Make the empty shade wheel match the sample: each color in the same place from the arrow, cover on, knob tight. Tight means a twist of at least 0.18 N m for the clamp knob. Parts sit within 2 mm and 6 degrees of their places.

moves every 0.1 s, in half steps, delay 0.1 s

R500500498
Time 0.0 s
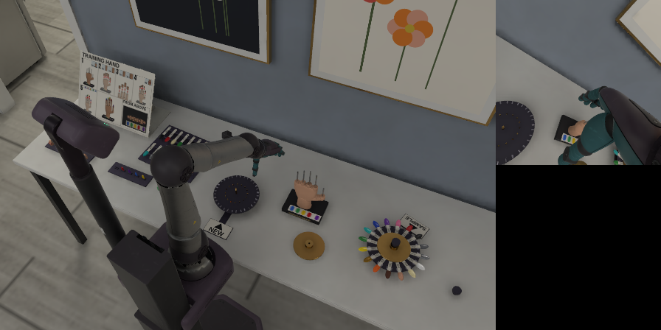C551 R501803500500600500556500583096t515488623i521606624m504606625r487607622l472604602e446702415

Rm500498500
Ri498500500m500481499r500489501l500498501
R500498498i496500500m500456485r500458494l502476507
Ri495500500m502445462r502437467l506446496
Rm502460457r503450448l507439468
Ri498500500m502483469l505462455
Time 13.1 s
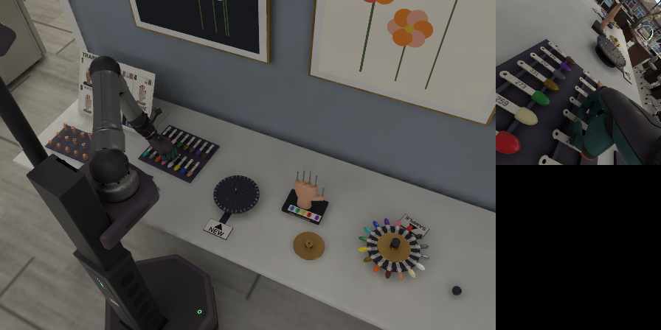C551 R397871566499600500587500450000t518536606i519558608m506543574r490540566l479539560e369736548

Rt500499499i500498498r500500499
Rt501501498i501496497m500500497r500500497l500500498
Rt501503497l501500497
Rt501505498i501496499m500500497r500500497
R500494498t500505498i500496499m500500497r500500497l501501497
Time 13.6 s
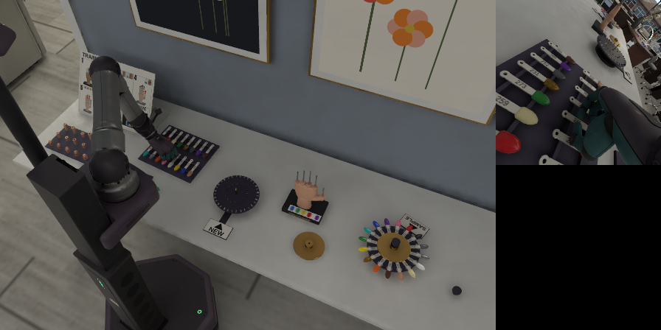C551 R397871566499600500587500450000t518535606i519557607m506544571r490540563l479539557e369736548

R500488498m500500497r500500497
R500478498m500500497r500500497l500500498
R500470498m500500497r500500497l500500498
R500470498
Rm500500497r500501498l500501498
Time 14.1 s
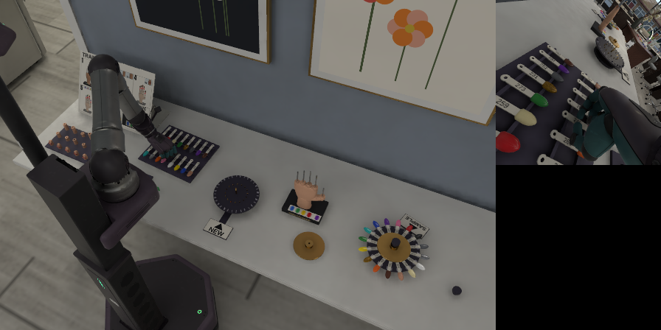C551 R397867566499600500587501450000t518535606i518557608m506544567r491540559l479540554e369733547

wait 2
Rm500501498r499501498l500501499
hold
R502496496
R507486493r500502499
R514474484500498500500
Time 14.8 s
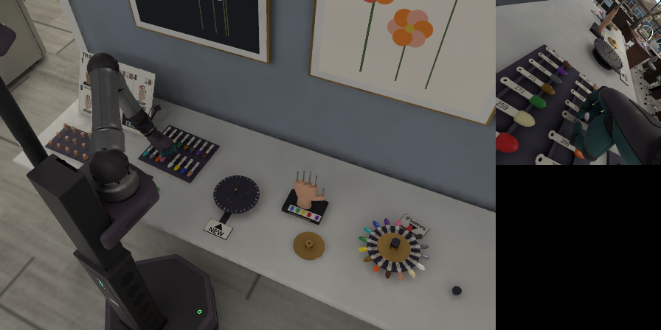C551 R397866566499600500587501450001t518535606i518557608m506545563r490542556l478542551e369731547

R534462464500494500500
R557458440500490500500
R585462415498486500500e523450479
R603468397498484500500e524456481
R614474387498482500500e518470486
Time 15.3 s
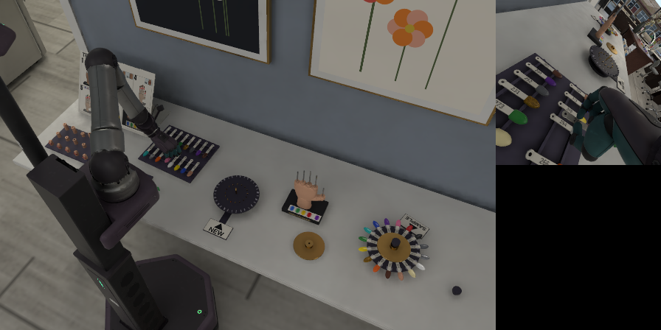C551 R405859558499600500589500455001t518535606i518557608m506545563r490543556l478542551e370723544

R617480383498482502500e483492494
R617486381498482502500e451524506
R617488381498480500500e433558518
R619490383498480498500
R619494383498480500500e439636537
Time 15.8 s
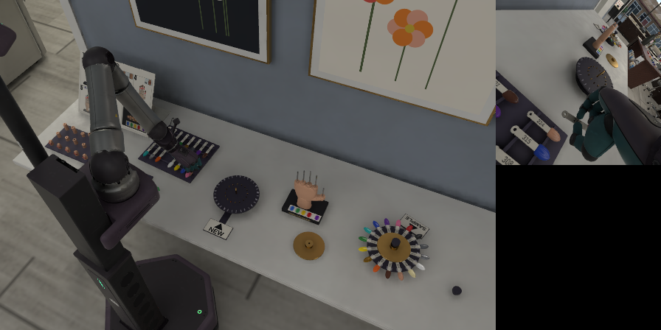C551 R429856534498600498594501467001t518535606i518557608m506545563r490543556l478542551e367724543

R619498383498482500500e459674539
R619498383500482500500
R618502385500480498500i501495497l500500499
R616506387500480498500e573700517
R607514394500480498500e596680503
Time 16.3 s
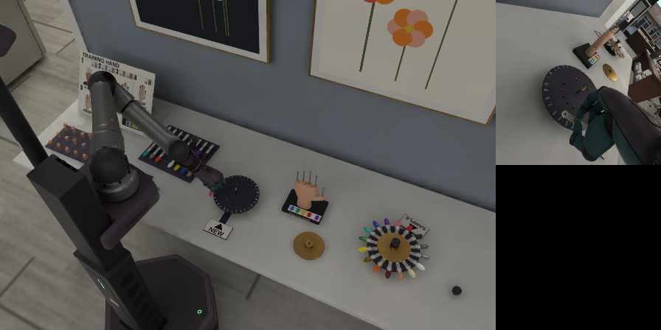C551 R454856510499600496598501480000t518535606i518557608m506545563r490543556l478542551e362757551

R594520406500484500500e604650490
R567530431500488500500
R539534456
R516528480
hold
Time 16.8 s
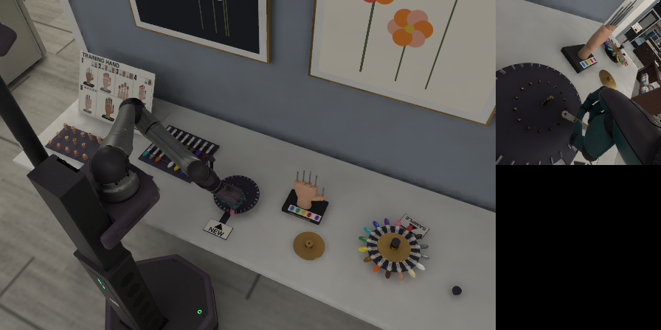C551 R471860492499600495600500491001t518535606i518557608m506545563r490543556l478542550e380786550

hold
hold
hold
R498500498
R496500498500498500500
R496502498
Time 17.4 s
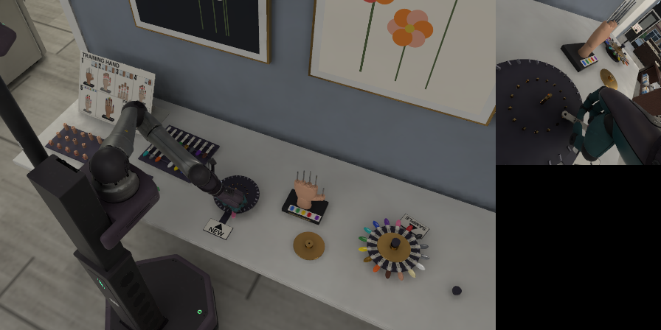C551 R472862492499600496600500491001t518535606i518557608m506545563r490543556l478542550e381788549

R498504496
R500506496502500500500
R500508498504500500500
R500510498508500499500
R500512498508500499500
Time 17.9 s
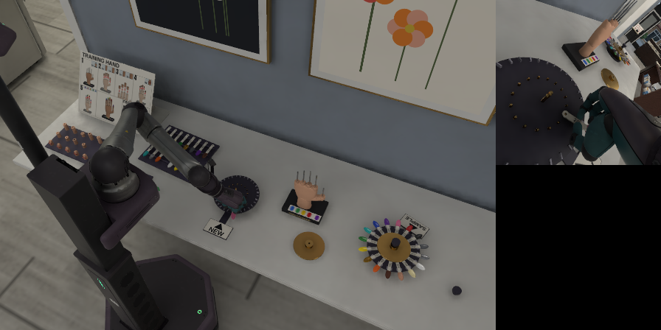C551 R472863492499600497600500492001t518535606i518557608m506545563r490543556l478542550e381789549

hold
R500504498504500500500
hold
hold
hold
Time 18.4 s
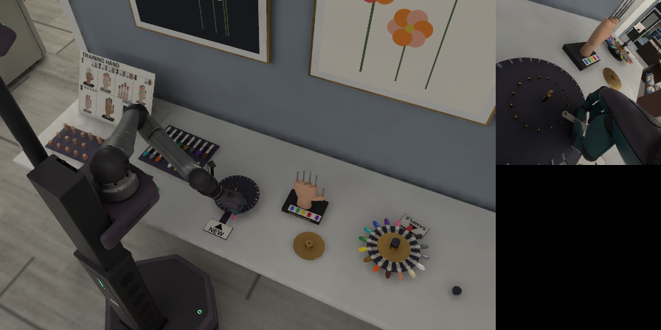C551 R472864492500600500600500492001t518535606i518557608m506545563r490543556l478542550e382791548

hold
hold
R500502498
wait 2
Rt500503499i500497499
Rt500500501i500500501
Rt500498500i500502500
Rt500496500i499504500
hold
Rt500499500
Ri500502500
hold
R500492498
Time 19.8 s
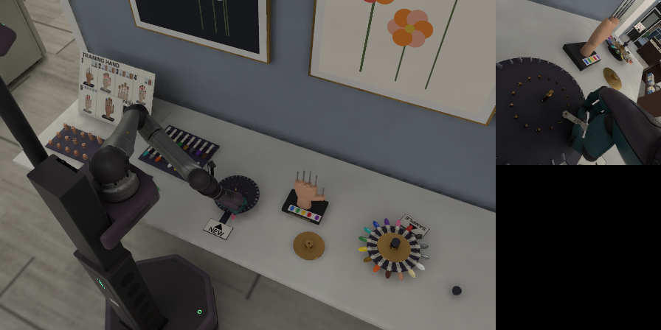C551 R472865492500600500600500492006t517532606i518560608m506545563r490543556l478542550e382791548

R500476498e498492504
R495456511500502500500i499502500m500499502r500499502l500499501e487466511
R484438534500506500500i500501500m500499506r500498504l500499503e465428520
R468432567500510500500m500499508r500497505l501498506e439382525
R454438601500514500500m500499507r500498506e417338520
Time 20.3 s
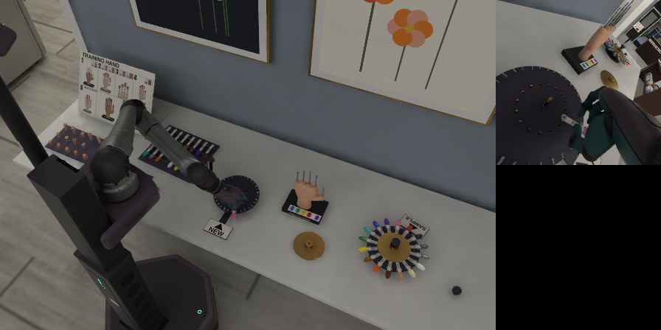C551 R470858495500600500599500490006t517532606i518562608m506543567r490542558l478540553e380787550

R443452622500518500500m500500505r500500504l501500502
R438466632500520500500m500501503r500501504l500500502e443286489
R438478630500520500500m500501502r500500502e495272471
R445486624498516500500r500500502
R451490623500514498500m500500501l500500502e624280438
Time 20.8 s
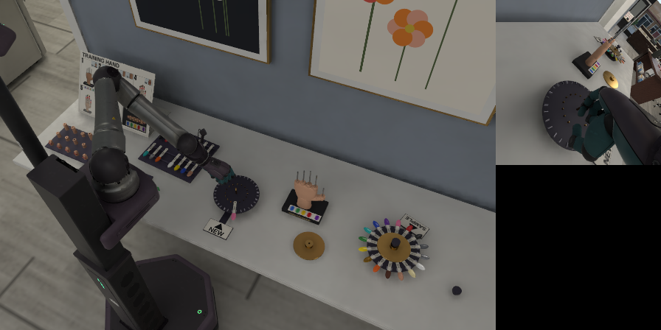C551 R458850520499600500597501476006t517532606i518562608m506544574r490541565l478539558e367748551

R452492631500514498500r500500501e643330434
R445494639502518498500l501500501e615396447
R435504643500520500500l501500501
R431514643500522502500
R431528643498522502500
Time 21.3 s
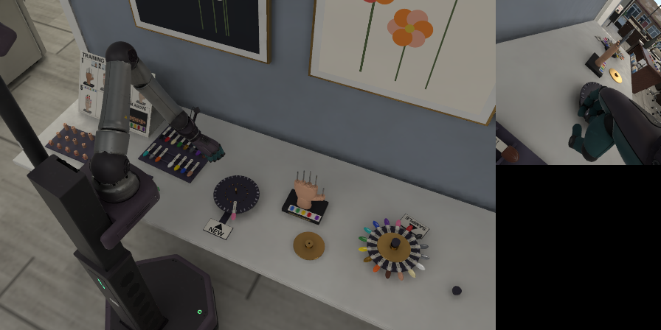C551 R447849548501600501594499465006t517532606i518562608m506544574r490541566l479539559e389716540

R433540639500522502500
R441556624500518502500e507582539
R450570601500514502500e505594541
R468572567500510502500e506586533
R482564536e503572525
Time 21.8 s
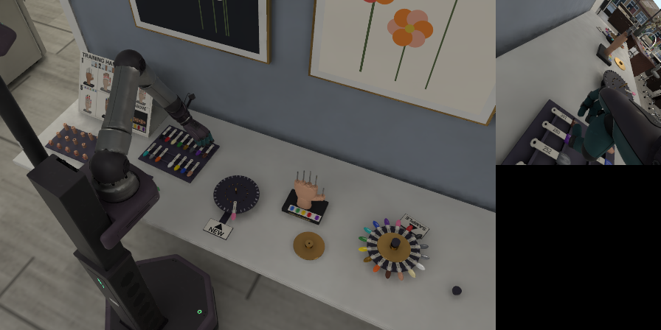C551 R435860575500600499588500453006t517532606i518562608m506544574r490541566l479539560e392729546

R494544513502502500500
R498524502
hold
hold
hold
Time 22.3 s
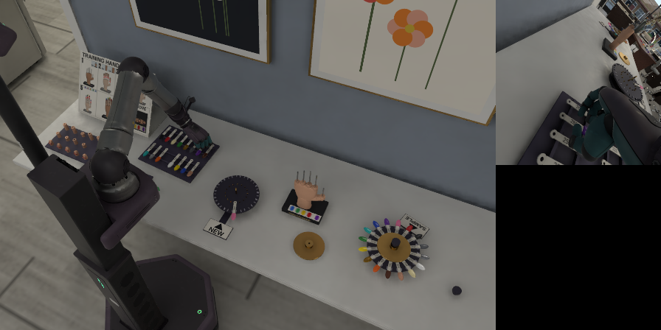C551 R433867578500600500587500451006t517532606i518562608m506544574r490541566l479539560e392738549

hold
hold
R502496498
hold
R502496496
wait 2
R500498498
hold
R500500498500502500500
R498506498500504500500
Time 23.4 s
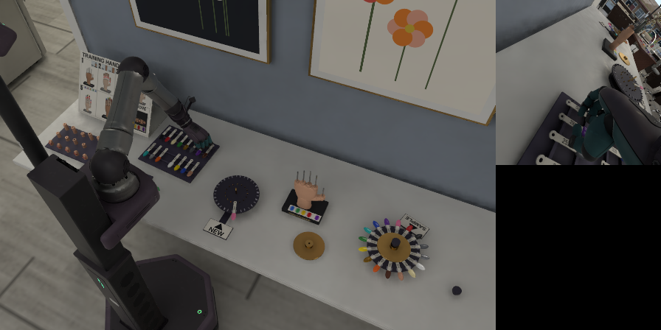C551 R434867578500600500587500451006t517532606i518562608m506544574r490541566l479539560e392738549

R498512498
R498518498500504500500
R500518498
R500514498
R500508498
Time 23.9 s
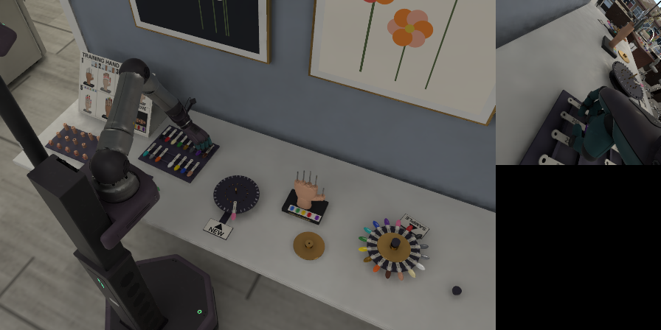C551 R433869578500600500586500449006t517532606i518562608m506544574r490541566l479539560e392741550

R500504496
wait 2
R500500498
hold
Rt500502500i500498500
Rt500505500i500495500
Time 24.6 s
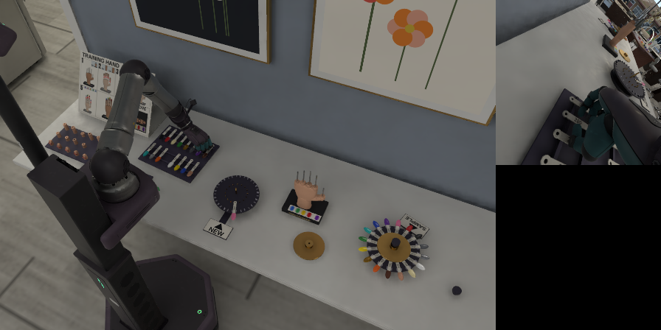C551 R433871578500600500586500449006t517532606i518562608m506544574r490541566l479539560e392742550

hold
Ri500495500
Ri501495500
Rt500498499i500498499l500500499
Rt501502497i501497497m500500497r500500497l500500497
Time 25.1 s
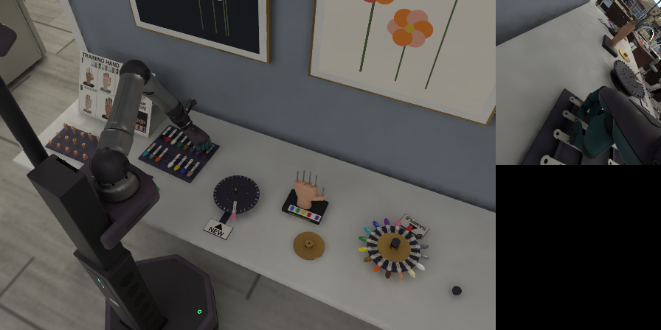C551 R433871578500600500586500449000t517536607i518558609m506544574r490541566l479539560e392742550

hold
Rt501505498i501496498m500500497r500500497l501500497
Rm500500497r500500497l501501498
Rm500500497l501501498
R500492498m500500497r500500497l500500498
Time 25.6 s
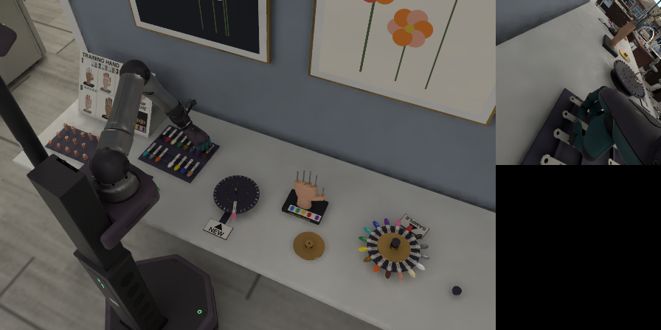C551 R433871578500600500586500449000t518535606i519557607m506544570r490540562l479540556e392742550

R500486498m500500497r500500497l500500498
R500476498
R500470496m500500497r500501497l500501498
R500472498
hold
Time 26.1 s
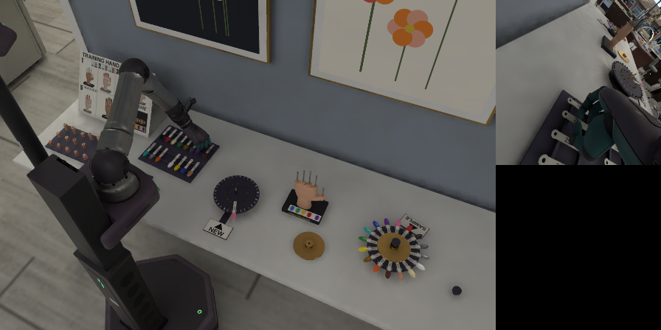C551 R433868578500600500586500449000t518535606i519557608m506544566r491541558l479540553e392739550

Rm500501498r499501499l500501499
R502496498
hold
hold
R503482494
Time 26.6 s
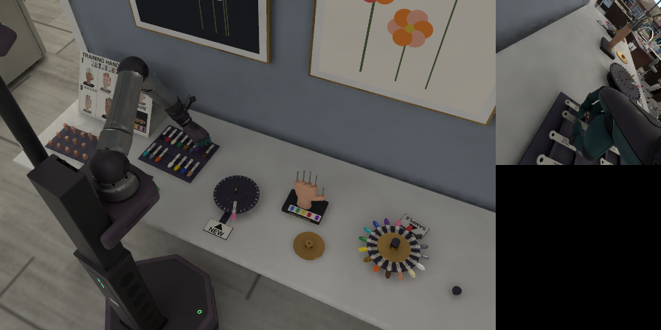C551 R433866578500600500586500449001t518535606i519557608m506545563r490542556l478542551e392738549

R505464489500498500500
R516440470500492500500
R529424445500484500500e506416466
R547422411500476500500
R562428384498468502500
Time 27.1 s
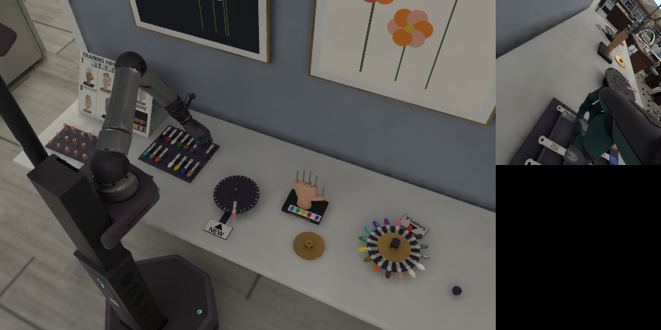C551 R435858575500600500588500452001t518535606i519557608m506545563r490542556l478542551e392729546

R570444367498464502500
R573456364498462500500
R563472375498466500500e473472487
R553482391498470500500
R548490405498474502500
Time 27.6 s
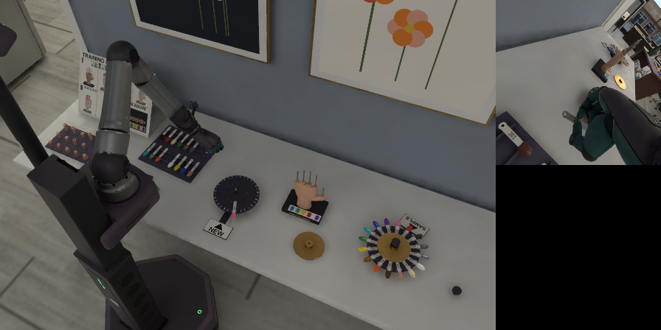C551 R449847550500600499597500475001t518535606i519557608m506545563r490542556l478542551e390714539

R543498406498476502500e367610555
R543496408498478502500
R544494415498476500500e377678556
R550492415500474498500e445666540
R563502397500468498500
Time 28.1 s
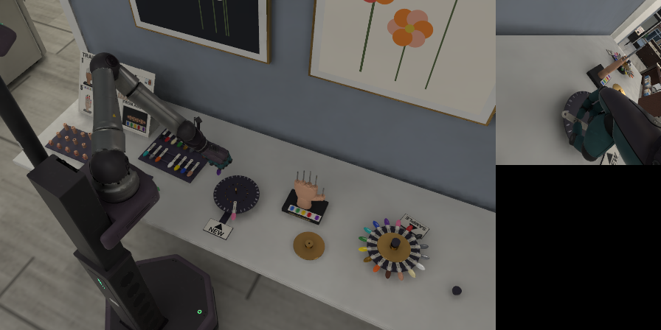C551 R458846530499600496600501493001t518535606i519557608m506545563r490542556l478542551e368735548

R573512378500464498500
R577522364500460498500e607694515
R573536364500460498500e640680494
R563552377500464498500e640660476
R550566399500472500500e621632464
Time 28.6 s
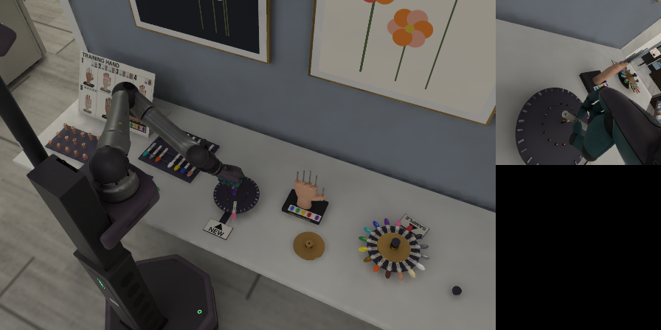C551 R472849506500600495598500518001t518535606i519557608m506545563r490542556l478542551e380772553

R532568433502482500500e578596467
R514558463e541560477
R504536486
hold
hold
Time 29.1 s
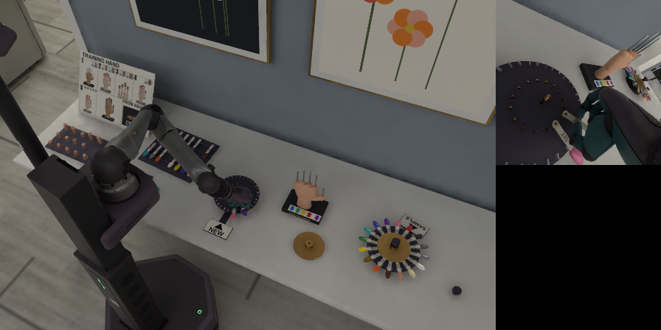C551 R479861493501600496595500531001t518535606i519557608m506545563r490542556l478542551e396791547

hold
R500502498496500500500
R502504498494500497500
R502506500
R500508498
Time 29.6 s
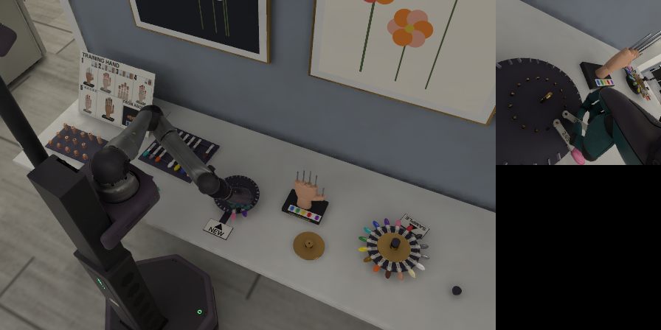C551 R479862492502600494595500531001t518535606i519557608m506545563r490542556l478542551e396792547

R500508498500500500500
R500510498502500502500
R500510498506500503500
R500510498510500503500
R500508498
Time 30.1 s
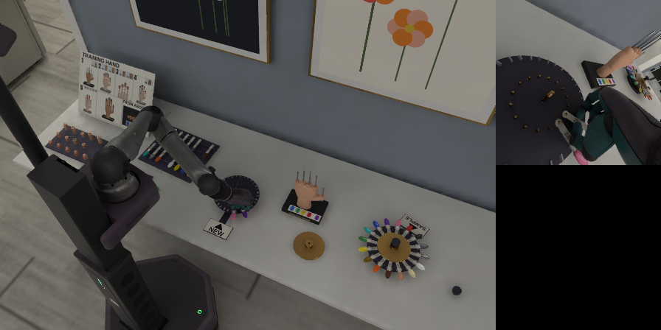C551 R479864493501600495595500531001t518535606i519557608m506545563r490542556l478542551e396792547

hold
R500502498
hold
hold
Rt500503499i500498500
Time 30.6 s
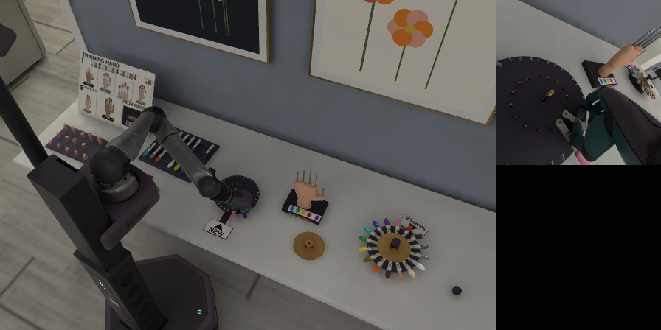C551 R479865493501600498595500531001t518535606i519556607m506545563r490542556l478542551e398793546

R500500498t500500501i500499500
Rt500498500i500502500
Rt500496500i500504500
hold
Rt500499500
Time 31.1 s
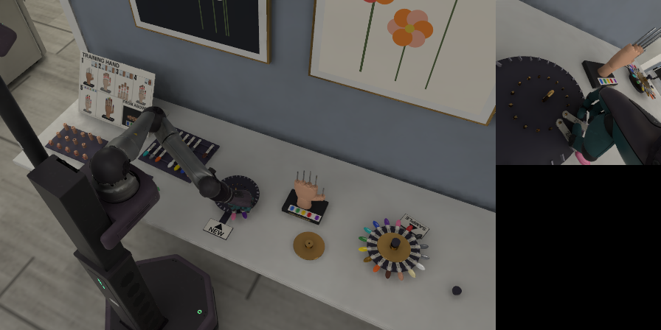C551 R479865493501600498595500531005t518532606i519559607m506545563r490542556l478542551e398793546

R498490498e498500500
R498474498e498492504
R487452511500504500500i499502500m500499502r500499502l500499501e480468514
R466432532502512500500m500499506r500499504l501498503e448432528
R438428561502524500500m500498507l501497504e397394538
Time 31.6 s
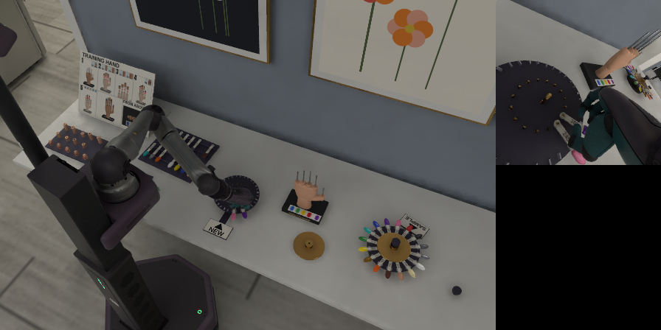C551 R478860493501600498595500530006t518532606i518561608m506544564r490541557l478541552e397791547

R413436586502534500500m500499507r500499506l501499505e351360535
R395452602500542502500m500500505e323334517
R386468611500544502500r500500504l500500503
R382482613500546500500r500500502
R382492613500546500500m500501501r500500502l500500502
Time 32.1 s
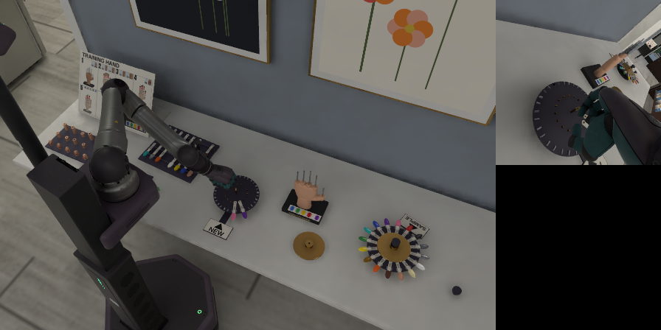C551 R459849513500600499600500504006t518532606i518562608m507543573r490540565l479539558e369764552

R382502615500546500500
R383508619500546500500
R385518619500546500500e557370458
R385528619500546500500e555430478
R391546608500544500500e538488500
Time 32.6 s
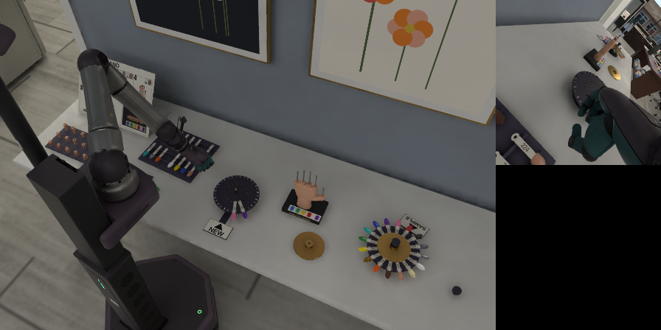C551 R436851537500600500596500471006t518532606i518562608m507544574r490540566l479539560e363724543

R404564593500538500500
R428576566500528502500
R457572539502516502500
R480556516502508502500
hold
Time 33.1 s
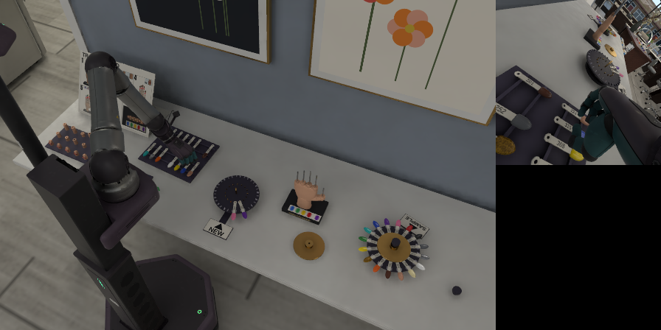C551 R419864553500600500587499451006t518532606i518562608m507544574r490540566l479539560e368729546

hold
hold
hold
R502506498
R502512496
R502518496
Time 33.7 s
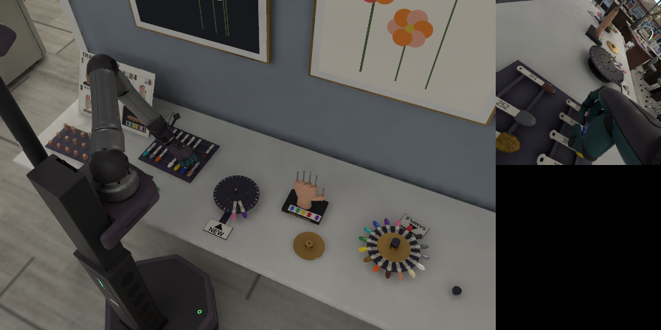C551 R419867554500600500587500450006t518532606i518562608m507544574r490540566l479539560e367733547

R502520496
R500516498500502500500
R500512498
hold
hold
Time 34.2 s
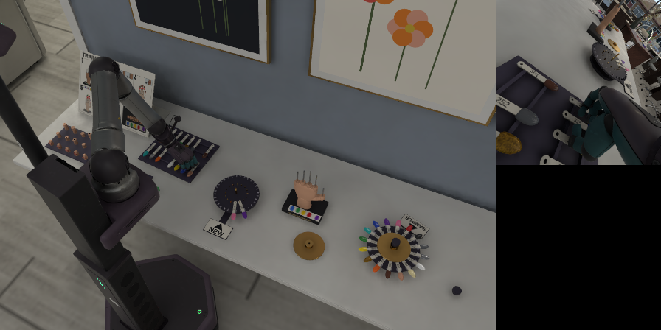C551 R419871553500600500586500449006t518532606i518562608m507544574r490540566l479539560e368736548

hold
Rt500505500i501495500
hold
Ri501495500
Ri500495500
Rt500498499i500499499
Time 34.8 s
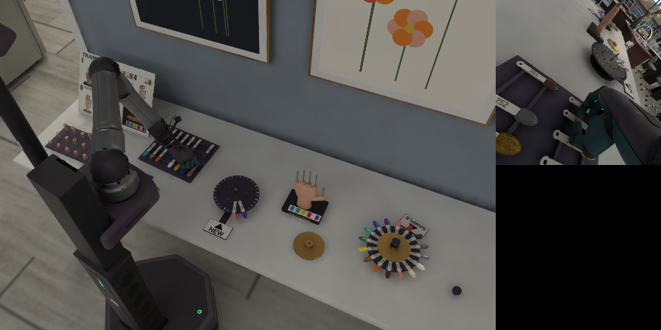C551 R419871553500600500586500449000t518536607i519558608m507544574r490540566l479539560e368737548

Rt500500498i500497498m500500498r500500498l500500498
Rt501503497i501497497m500500497r500500497l501500497
Rt500503498m500500497r500500497
R500498498t500504499i501496499m500500497r500500497l501501497
R500492498m500500497r500500497
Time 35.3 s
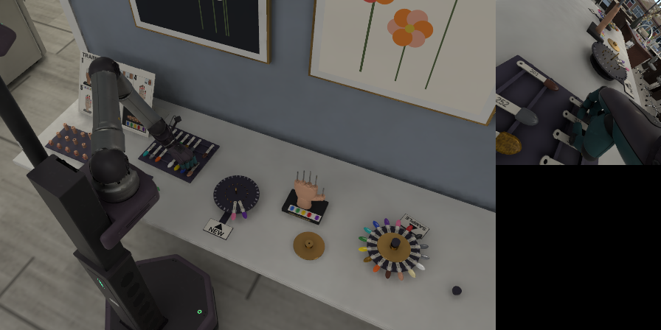C551 R419871553500600500586500449001t518535606i519557607m507544571r490540563l479539557e368737548

R500484498m500500497r500500497l500500498
R500474498t500505498i500495498m500500497r500500497l500500498
R500470496
R500476498m500500497r500501497l500501498
R500486498
